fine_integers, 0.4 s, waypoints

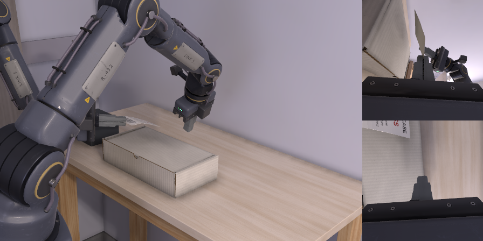R 616 -55 134, 23 42 -88, 97 1 26, 0. L 495 86 139, 79 -62 -5, 6 0 100, 0. Base. Camera -261 -896 598, 67 66 -35, 71 -70 2
61585,-5538,13358,-20004,-21370,-7241,0,49483,8617,13906,14829,7564,6654,11,0,0,0

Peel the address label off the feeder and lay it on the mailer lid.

61589,-5594,13350,-20002,-21369,-7237,4,50454,805,13601,14941,7715,6564,0,-9,-1,0
